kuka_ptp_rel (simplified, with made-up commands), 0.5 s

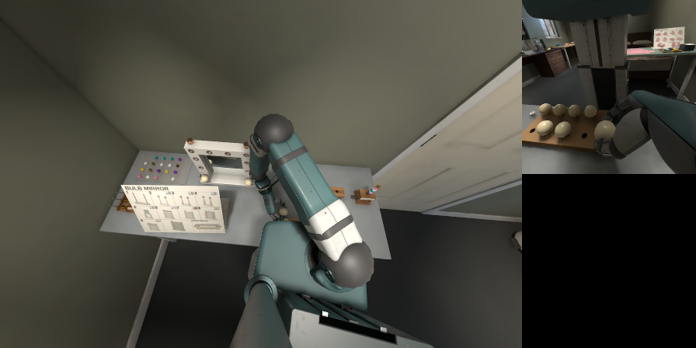R joints -43 65 107 60 -118, 256 131 116, 3 -69 -72, -100 3 -8, 31, tips 16 23 124, 21 69 125, 4 69 125. Torso joints 796. Base. Head 12 62. Camera 3 187 949, 46 10 -88, 22 -98 0

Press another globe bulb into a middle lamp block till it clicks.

PTP_REL {A1 -9.32, A2 -6.02, A3 -2.55, A4 -9.66, A5 11.26}
GRIP(15.8)
